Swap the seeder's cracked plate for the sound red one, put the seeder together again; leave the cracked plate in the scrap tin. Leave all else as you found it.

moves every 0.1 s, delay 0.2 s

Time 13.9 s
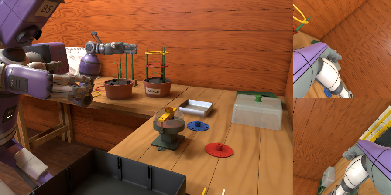C518 R457528382560504580577527441096t515488623i521606624m504606625r487607622e372585344 L475526535551503414414500449096t515512623i521394624m504394625r487393622e410597550

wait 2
R500501500 L500501500
Re497500503 Le498499496
Re496499505 Le497498494
Re495498506 Le496497493
Re494498506 Le495497492
Re493497508 Le495496491
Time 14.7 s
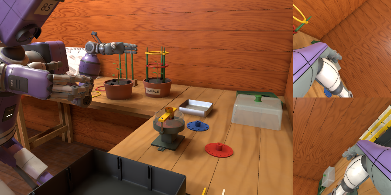C518 R457528382560503580577527441096t515488623i521606624m504606625r487607622e371584345 L475526535551503414414500449096t515512623i521394624m504394625r487393622e409597548

Re491497509 Le494495489
Re490496510 Le493495487
R500501500e490495511 Le493494487
Re489495512 L500501500e492493486
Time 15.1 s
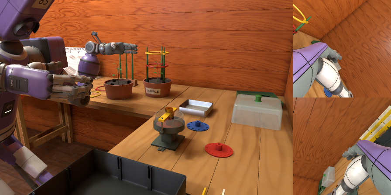C518 R457528382560503580577527441096t515488623i521606624m504606625r487607622e368583348 L475526535551503414414500449096t515512623i521394624m504394625r487393622e407595544

Re488494512 Le492492485
Re488492513 Le492491484
Re488492513 Le491490485
Re488491513 Le491489485
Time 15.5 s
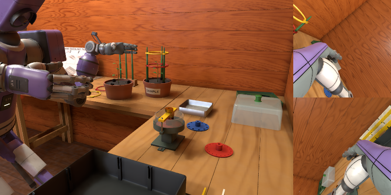C518 R457528382560503580577526441096t515488623i521606624m504606625r487607622e363581353 L475526535551503414414500449096t515512623i521394624m504394625r487393622e404592539

R500501500e487490513 Le491488485
Re487489513 Le492487485
Re488488512 Le492486485
Re488487512 Le492486485
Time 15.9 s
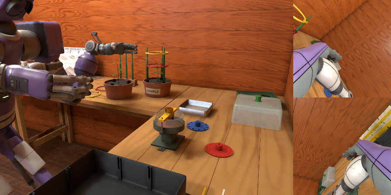C518 R457528382560503580577526441096t515488623i521606624m504606625r487607622e358577359 L475526535551503414414500449096t515512623i521394624m504394625r487393622e400587532

Re488486512 Le492485485
Re489485513 Le492483485
Re489484513 Le492482485
Re489483513 Le492481485
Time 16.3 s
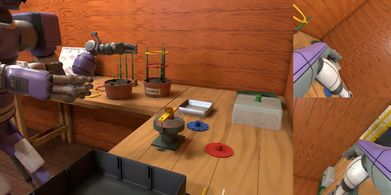C518 R457529382560503580577527442096t515488623i521606624m504606625r487607622e353572364 L475526535551503414414500449096t515512623i521394624m504394625r487393622e396581525

Re489483512 Le492480486
R500500500e491483511 Le494481488
Re493486508 L500500501e495484491
R500500500e495489506 Le496488493
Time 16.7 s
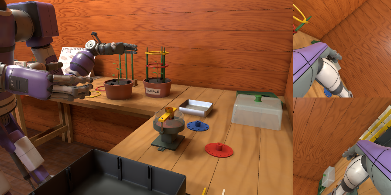C518 R457529382560503580577526442096t515488623i521606624m504606625r487607622e348565369 L475526535551503414414500449096t515512623i521394624m504394625r487393622e393573519

R500499500e497492504 L500499500e497491496
Re498494503 Le498493497
L500498500
hold
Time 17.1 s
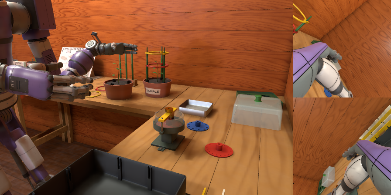C518 R457528382560503580577527442096t515488623i521606624m504606625r487607622e345559373 L475526535551503414414500449096t515512623i521394624m504394625r487393622e391567515

hold
hold
hold
hold
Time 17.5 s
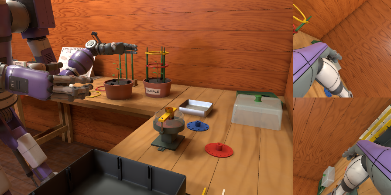C518 R457529382560503580577527442096t515488623i521606624m504606625r487607622e345559373 L475526535551503414414500449096t515512623i521394624m504394625r487393622e391567515

B501501499
B506505496
B513511491
B520518485
B527524480
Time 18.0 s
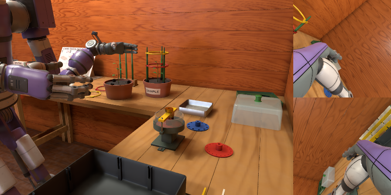C518 R457528382561503580576526441096t515488623i521606624m504606625r487607622e347559374 L477526535550503414414500450096t515512623i521394624m504394625r487393622e394567516

B532529476
B537532473
B539533472
B540534471
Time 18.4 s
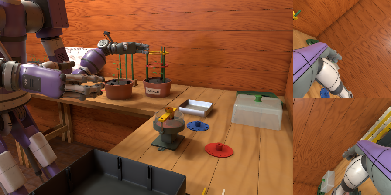C518 R467528383565503576572527436096t515488623i521606624m504606625r487607622e357559382 L496526534545503411411500455096t515512623i521394624m504394625r487393622e414567521

B538533472
B535531474
B531527477
B525521481
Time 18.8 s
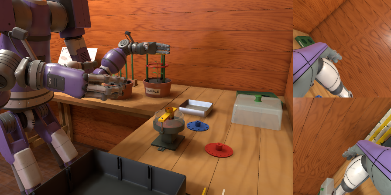C518 R479528382571504571567527431096t515488623i521606624m504606625r487607622e367559389 L520526531538503408408500462096t515512623i521394624m504394625r487393622e433567524

B518516486
L498499499 B510509492
hold
hold
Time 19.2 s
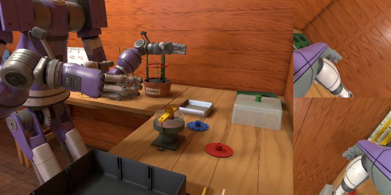C518 R489529381575504566563527427096t515488623i521606624m504606625r487607622e378559395 L538526527532503405405500468096t515512623i521394624m504394625r487393622e451567525

hold
hold
hold
hold
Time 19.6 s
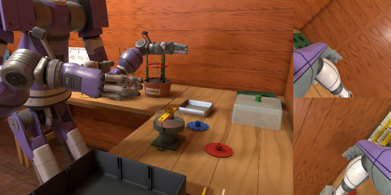C518 R488528381575503566563527427096t515488623i521606624m504606625r487607622e377559395 L537526527532503405405500468096t515512623i521394624m504394625r487393622e451567525

hold
hold
R501499501501500499500
R502494504505499497500e501500500
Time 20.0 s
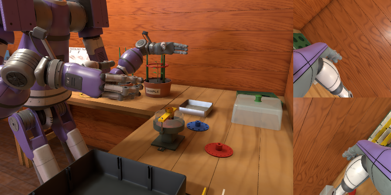C518 R488528381575504566563527427096t515488623i521606624m504606625r487607622e377559395 L538526527532503405405500468096t515512623i521394624m504394625r487393622e451567525

R504486508512498495500e503500499
R506478511520497492500e505500499
R507471513527495489500e506501501
R506464513535494487500e508502501
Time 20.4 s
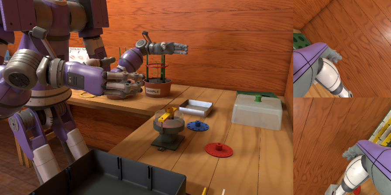C518 R489525383574495567565530430096t515488623i521606624m504606625r487607622e378559395 L538526527532503405405500468096t515512623i521394624m504394625r487393622e451567525

R505460511543492486500e509502501
R504458507550489486500e511502501
R503457501557486487500e513501501
R503464493562483489500e513502501
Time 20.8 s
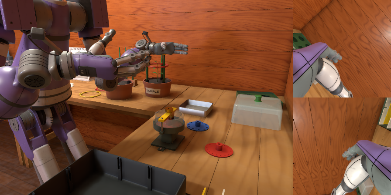C518 R491509388563450559577545456096t515488623i521606624m504606625r487607622e381560395 L538526527532503405405500468096t515512623i521394624m504394625r487393622e451567525

R505472486568480490500e514502501
R510485482571477493500e515501501
R516499481573475495500e516501502
R523514483576473498500e516501502
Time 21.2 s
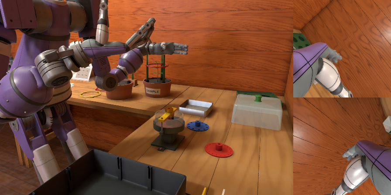C518 R492492383541409503589541520096t515488623i521606624m504606625r487607622e387561395 L538526527532503405405500468096t515512623i521394624m504394625r487393622e451567525

R528529490576473501500e515500501
R531539501576473503500e515499500
R533548514574475506500e514499500
R530553525569479510500e513497498
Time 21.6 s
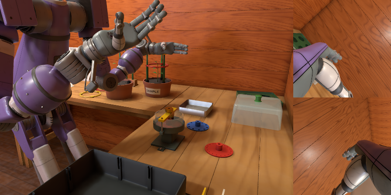C518 R502498374551447432571481568096t515488623i521606624m504606625r487607622e394561396 L538526527532503405405500468096t515512623i521394624m504394625r487393622e451567525

R522556532564483514500e509496495
R512557531557489516500e505495492
R500555522548496518500e500494487
R490549512537502519500e496492484
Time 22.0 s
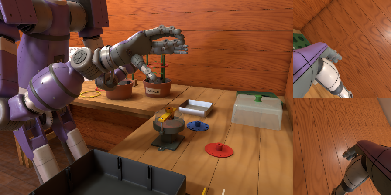C518 R515523383574529439559428537096t515488623i521606624m504606625r487607622e399560396 L538526527532503405405500468096t515512623i521394624m504394625r487393622e451567525

R485543508530505518500e495492484
R484536506525506516500e495492487
R486529504519506513500e496494490
R488521503514506510500e498495492
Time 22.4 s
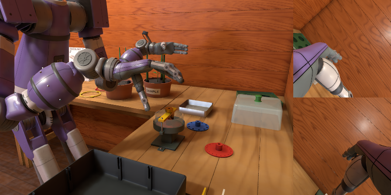C518 R512546391560574471576436494096t515488623i521606624m504606625r487607622e398558390 L538526527532503405405500468096t515512623i521394624m504394625r487393622e451567525

R491516502509505508500e499497495
R495508501505503504500e499498497
R498503500e499499499
hold
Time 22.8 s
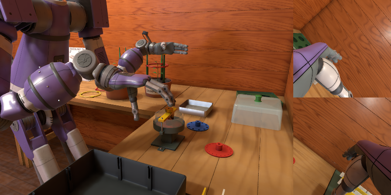C518 R506557393545588485584452473096t515488623i521606624m504606625r487607622e397556387 L538526527532503405405500468096t515512623i521394624m504394625r487393622e451567525

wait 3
Ri501500500r500489501
Ri502500500m501500500r500458494
Ri502500500m502500500r502436467
Rm502500500r503449447
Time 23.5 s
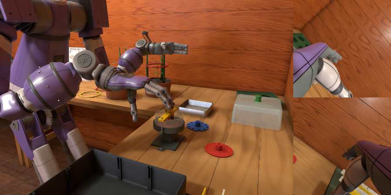C518 R506558394545588486584453473096t515488623i521606624m504606625r487604622e396556387 L538526527532503405405500468096t515512623i521394624m504394625r487393622e451567525

Rr502477457
Rr501496479
Rr500499493
Rr500500495
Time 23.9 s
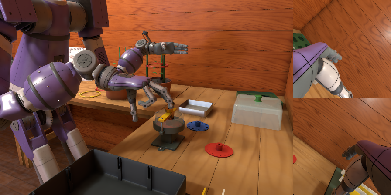C518 R506558394545588486584453473096t515488623i523606624m506606625r490540575e396556387 L538526527532503405405500468096t515512623i521394624m504394625r487393622e451567525

Rr500501496
Li501500500r500511501
Li502500500m501500500r500542494
Lm502500500r502564467
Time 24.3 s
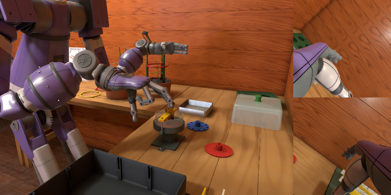C518 R506558394545588486584453473096t515488623i523606624m506606625r490540567e396556387 L538526527532503405405500468096t515512623i521394624m504394625r487393622e451567525

Li502500500r503552448
Lr503524455
Lr501503476
Lr500500492
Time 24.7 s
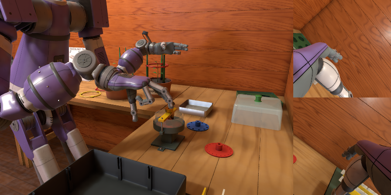C518 R506558394545588486584453473096t515488623i523606624m506606625r490540566e396556387 L538526527532503405405500468096t515512623i523395624m506394625r490460581e451567525

Ri501498501 Li500502501r500500496
Rt500506501i501491501m500494500 L503501490503503500500t500494501i500509501m500506500r500500498
Rt500511501i500486501m500488500 L507502473507507501500t500489501i500514501m500512500
Rt500511501i500488500m500488500 L511503460511510501500t500489501i500512500m500512500e505498510
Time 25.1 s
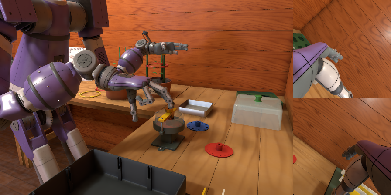C518 R506558394545588486584453473096t515488623i523605624m506606625r490540566e396556387 L538526527532503405405500468096t515512623i524395624m506394625r490460567e451567525

Rt500513500i500490500m500488500 L512504455513512501500t500487500i500510499m500512500e501495526
Rt500513500i500489500m500488500 L510505453513513501500t500487500i500511500m500512500e505493529
Rt500513500i500488500m500488500 L509506452513513501500t500487500i500512500m500512500
Rt500513500i500489500m500488500 L508507450514512500500t500488500i500506500m500512500
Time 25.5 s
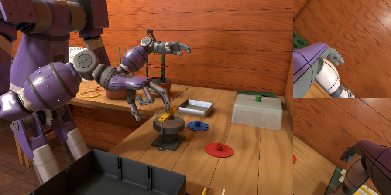C518 R506558393545588486584453473076t515501624i524590625m506593625r490540566e397556387 L541528512520517403402503481075t515499624i524410625m506407625r490460566e453566530

Rt500510500i500495500m500489500 L506507450515511499500t500496500i500505500m501505500
Rt500503500i500495500m500495500 L502507452515511499500t500497500i500503500m501505500
Rt500502500m500496500 L500507456515511498500t500497500m500503500
Rt500503499i500497499m500497499 L498509460516510498500t501488499i499505500m500507499r500500499
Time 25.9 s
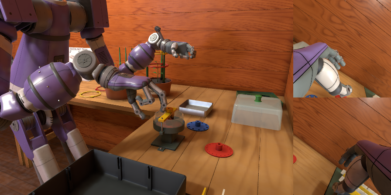C518 R506558393545588486584453473046t515516624i524577626m506578625r490540566e397556387 L544531491502537407400505500049t515485624i524421625m506421625r490460566e460563534

Rt501518496i499491498m500490497r500500497 L497510461516510497500t500499500i500501500m500501500r500499500e520493494
Rt500502500i500499500m500499500r500500499 L495510464516510497500t500491499i500505499m500504499r500500499
Rt501511498i500495499m500495499r500500498 L493510466516509496500t499504500i500498500m500498500r500500501
Rt499492502i501505501m500505502r500500502 L492511469516509496500i500498500
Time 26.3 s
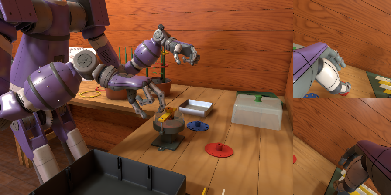C518 R506558394545588485584453473035t515522623i523572625m506572624r490540566e397556387 L542536474490557419402507517037t516478624i523426625m506426625r490460566e469560533

L492512471516509496500
L492512474517509495500
L491513476517508494500
L490514478517508494500
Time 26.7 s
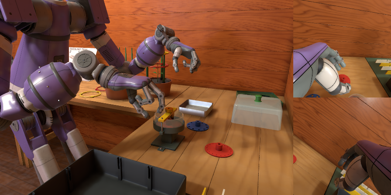C518 R506558394545588486584453473037t515522624i524573625m506573625r490540566e397556387 L538542460483577439406506533042t515482624i523424625m506424625r490460567e478556530

L490515480516508494500
L490516483516508494500
L490516486516507493500
L492514488516506493500
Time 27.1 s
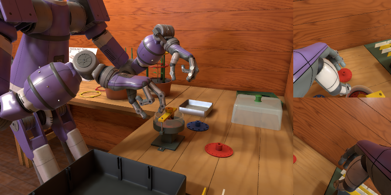C518 R506558394545588486584453473039t515520624i524574625m506574626r490540566e397556387 L534549451485591462411505546043t515482624i524424625m506424625r490460567e483553527

L492513490516506493500
L492513491516507492500
L492514491516507492500
L494511494512505494500
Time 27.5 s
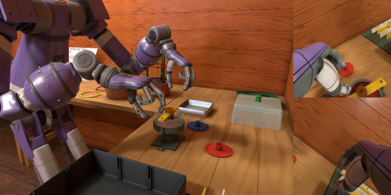C518 R506558394545588486584453473039t515520624i524574625m506574626r490540566e397556387 L531556448494599486417502555043t515482624i524424625m506424625r490460567e486551523

L497505497
hold
hold
L500500500500506500500
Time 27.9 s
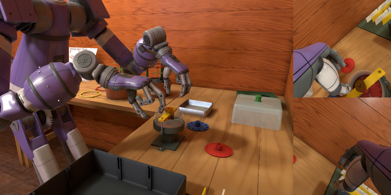C518 R506558393545588486584453473039t515520624i524574625m506574626r490540566e397556387 L529559446500600500420500560043t515482624i524424625m506424625r490460567e487550521

L500501500500512500500
L500501500500514501500
L499502500500515501500
L497508500500516500500
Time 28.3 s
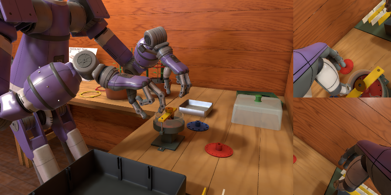C518 R506558393545588486584453473039t515520624i524574625m506574626r490540566e397556387 L529559446500600500425500566043t515482624i524424625m506424625r490460567e488549523

L493516501500518500500
L490520501500519500500
L491520501500519500500
L493519500499518500500
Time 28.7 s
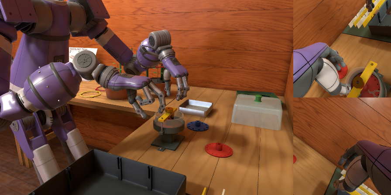C518 R506558393545588486584453473039t515520624i524574625m506574626r490540566e397556387 L527564446500600500446500584043t515482624i524424625m506424625r490460567e487549529

L495518500499518500500t500498500i500502500m500502500
L497516500500518500500t501495500r500500499
L499515500500518500500t501485498i500507499m500506499r500500497
L500509500500511500500t500499500i500501500m500501500r500500499
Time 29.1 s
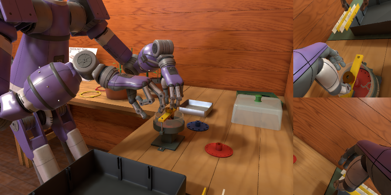C518 R506558394545588486584453473039t515520624i524574625m506574626r490540566e397556387 L524572446500600500471500596041t515481624i523425625m506425625r490460567e487548532

Lt501489498i500506499m500506499r500500499
Lt500506501i500498501m500498501r500500502
Lt500504501i500501501m500501501r500500501
Li500503501m500503501
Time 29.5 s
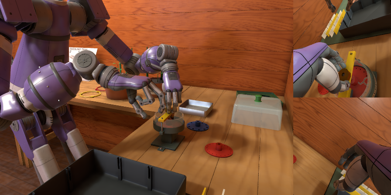C518 R506558394545588486584453473039t515520624i524574625m506574626r490540566e397556387 L524575447500600500484500599028t515474623i524430625m506430624r490460565e487548532

Li500505500
Li500506500m500505500
Li500506500m500505500
Li500501500m500505500
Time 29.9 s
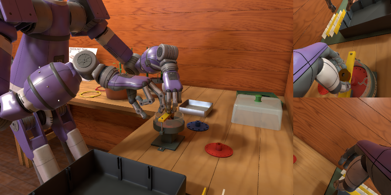C518 R506558394545588486584453473039t515520624i524574625m506574626r490540566e397556387 L524575446500600500484500599029t515478624i524434626m506434626r490460566e487548532

Lt500496499i500503499m500502499
Lt501485497i499508497m500506497r500500498
Lt502474493i498514496m499511495r500500497
Lt503469489i497518494m499515493
Lr500500497
Lt504469488i497520493m499516493r500500497
